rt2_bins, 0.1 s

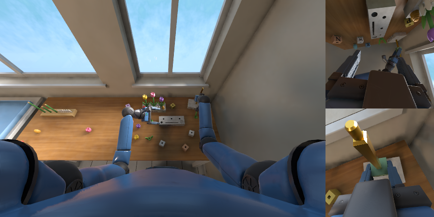R 718 -321 907, 69 -15 -71, -22 -98 0, 37. L 501 37 962, 22 -79 -57, 93 1 36, 94. Base. Head 0 56. Camera 101 0 1660, 56 0 -83, 0 -100 0

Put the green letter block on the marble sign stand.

0 128 127 113 128 128 128 189 128 128 128 128 128 128 0 128 128 128 128 128
